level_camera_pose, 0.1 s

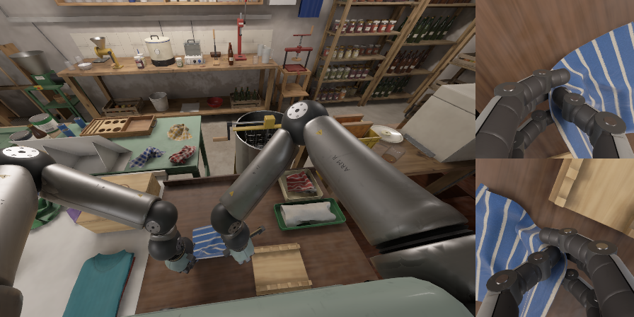R 17 675 160, 10 99 6, 54 0 -84, 0, tips 0 -3 144, 23 -5 143, 0 14 149, -23 -4 143. L -180 671 132, 1 100 5, 34 -5 94, 0, tips 0 6 145, 23 5 144, 0 -11 149, -23 3 144. Base. Camera 778, 0 73 69, 100 0 0
R504669290510599506554500416000t500500500i500500500m500500500r500500500 L455668283501600505534495594000t500500500i500500500m500500500r500500500 B500500500

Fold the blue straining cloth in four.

R505671287510599508554501416000t500515491m500482493r500499499 L455670280503600507534493594000t500487493i500501500m500516494r500501499
